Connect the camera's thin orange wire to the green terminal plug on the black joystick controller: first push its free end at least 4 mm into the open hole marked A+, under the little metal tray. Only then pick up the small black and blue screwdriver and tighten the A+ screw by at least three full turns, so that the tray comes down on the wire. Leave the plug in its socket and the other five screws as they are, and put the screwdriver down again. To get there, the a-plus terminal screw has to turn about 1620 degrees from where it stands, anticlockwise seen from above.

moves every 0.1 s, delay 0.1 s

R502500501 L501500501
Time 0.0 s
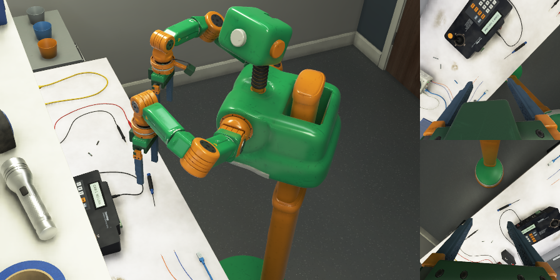C542 R475776585500600500465500406080e510725621 L468778521500600500535500594080e503728485

L500500501500500501500
L496502500500501503500
L489505500499502506500
L480507501499503510500e500499501
L471509501499506514500e501498501
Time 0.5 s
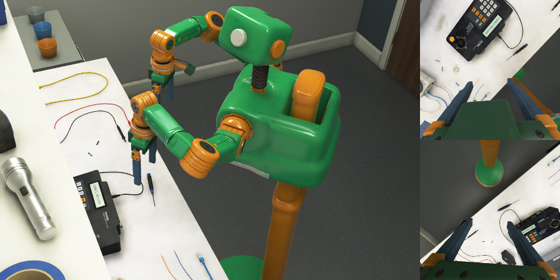C542 R475776585500600500465500406080e510725621 L464779521494600499537503593080e503728485

L464510502498509519500
L458509504497513523500e500501499
L454506507496518525500e501500499
L454502513495524528500e501501499
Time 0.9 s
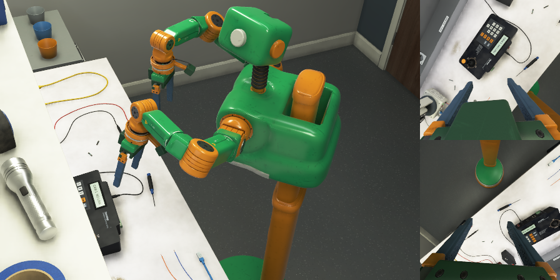C542 R475776585500600500465500406080e510725621 L447784521467594499548518586080e503728485

L458498523495530530500e501502498
L465493533494537530500e502501498
L475489541491544531500e503501498
L489485545488549532500e505501497
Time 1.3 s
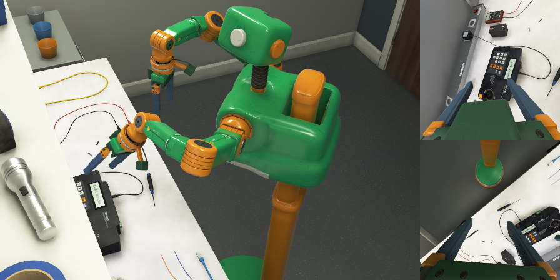C542 R475776585500600500465500406080e510725621 L430783531434574514567550555080e503728485

L504484546485553533500e508501496
L521489544482555532500e509500496
L536497537479556531500e510500496
L543504523475554532500e513499496
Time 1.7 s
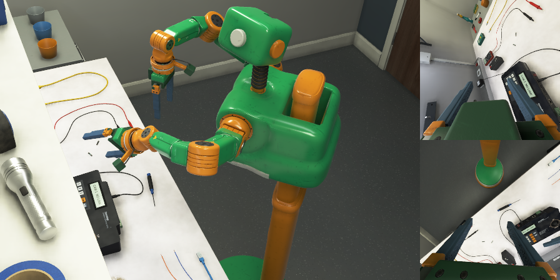C542 R475776585500600500465500406080e510725621 L432778549432550553552585486080e507728484

L540509501470550534500e517498496
L532514478465546536500
L525522458462541534500
L524529446462538529500e523502495
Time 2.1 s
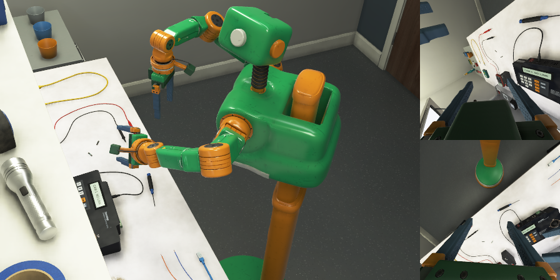C542 R475776585500600500465500406080e510725621 L446782546452553570480571433080e516728482

L528534440462535522500e522504496
L532536437464532515500e521504497
L535536437467529509500e519504497
L537533439471525503500e516505498
